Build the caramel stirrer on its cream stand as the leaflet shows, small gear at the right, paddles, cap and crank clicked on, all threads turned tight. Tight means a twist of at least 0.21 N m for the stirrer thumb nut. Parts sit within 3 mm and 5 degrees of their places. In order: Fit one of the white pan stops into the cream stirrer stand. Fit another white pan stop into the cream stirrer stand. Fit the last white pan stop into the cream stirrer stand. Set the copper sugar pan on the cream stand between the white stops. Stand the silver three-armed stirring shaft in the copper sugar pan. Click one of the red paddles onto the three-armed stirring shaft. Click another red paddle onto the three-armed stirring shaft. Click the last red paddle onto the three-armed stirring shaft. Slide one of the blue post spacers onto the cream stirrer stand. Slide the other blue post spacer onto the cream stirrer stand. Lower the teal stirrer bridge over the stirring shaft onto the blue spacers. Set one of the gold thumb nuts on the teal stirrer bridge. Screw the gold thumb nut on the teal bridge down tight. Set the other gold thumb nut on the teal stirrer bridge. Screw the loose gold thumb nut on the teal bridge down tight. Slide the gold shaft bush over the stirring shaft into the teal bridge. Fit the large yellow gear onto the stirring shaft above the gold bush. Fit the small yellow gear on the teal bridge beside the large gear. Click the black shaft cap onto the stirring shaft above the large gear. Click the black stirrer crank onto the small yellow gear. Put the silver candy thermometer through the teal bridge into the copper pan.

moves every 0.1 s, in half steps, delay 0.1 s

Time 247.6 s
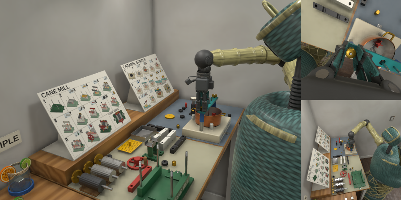C520 R562612537500600500557500582024e677559572

R499500498502606499500
R499500498501604497500e502470487
R499498498501604497500
R499500498502604499500e501468486
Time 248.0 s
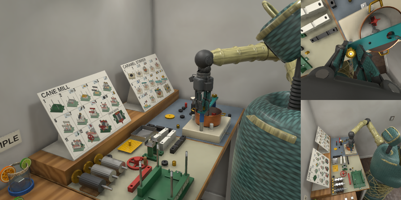C520 R562612537500600500598500517024e678553569

R499498498502604499500
R499498498501604497500e501468486
R497498499501604497500
R497498499502604499500e499466482
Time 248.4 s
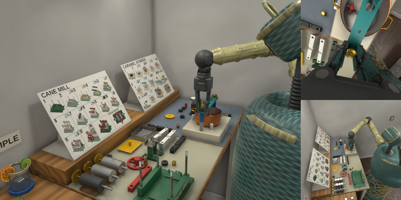C520 R562612537500600500587500451024e678548566

R497498499502606499500
R497498499500604500500e500464479
R497498499500606500500
R497498499500608500500e498460476
